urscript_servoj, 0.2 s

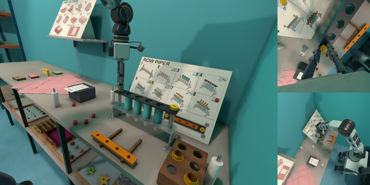R joints -3 30 -20 106 14 46 21, 499 -103 970, 1 -1 -100, -69 -72 0, 28. Torso joints 399. Base. Camera 89 -453 1165, 79 48 -39, 54 -83 8
servoj([-0.0560, 0.5290, -0.3426, 1.8459, 0.2358, 0.7947, 0.3599])
rq_move(203)
set_torso([0.399])
set_base([0.000, 0.000, 0.0000])

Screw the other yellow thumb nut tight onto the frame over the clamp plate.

servoj([-0.1341, 0.5443, -0.4496, 1.8467, 0.3197, 0.8169, 0.7598])
rq_move(221)
set_base([0.000, 0.000, 0.0004])
